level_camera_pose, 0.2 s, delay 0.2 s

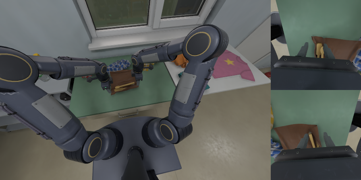R 15 581 413, -2 100 -1, 18 0 -98, 52. L -194 588 350, 3 100 1, -18 0 98, 51. Base. Head -10 60. Camera 1432, 0 87 50, 100 0 0
R504645353498600499518500402052 L451647337503600501482500598051 B500500500 E500500

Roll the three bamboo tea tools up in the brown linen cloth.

R510644354500600500517500402046 L447646333500600500482500598045
